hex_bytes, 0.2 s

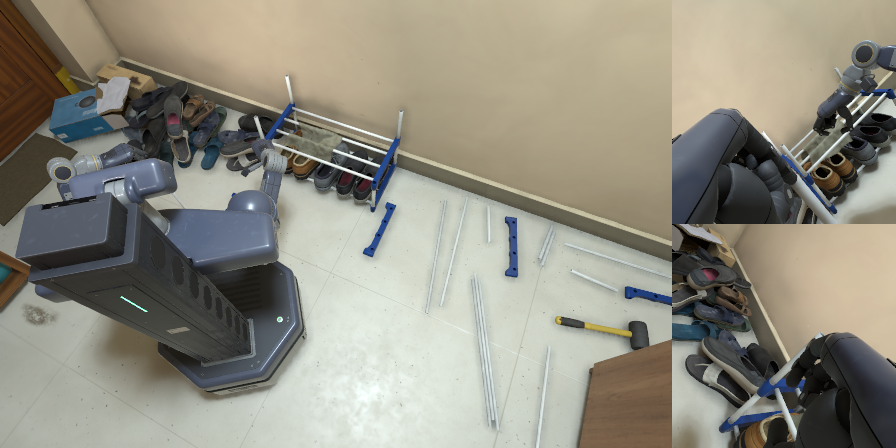R -359 1211 962, -17 94 30, -44 -35 83, 18, tips 17 23 107, 17 70 108, 6 43 74, -10 41 66, -21 39 60. L -673 1009 780, 43 87 23, -68 48 -55, 0, tips 21 -44 80, 17 -52 126, 6 -44 75, -10 -40 67, -22 -38 60. Base. Camera 1586, -5 88 48, 100 5 0

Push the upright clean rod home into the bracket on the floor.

800800800800800800CE1800800800800800800800800800800800800800800800800800800800800800FFF80080080080B8377D6800800800800800800800800800800800800
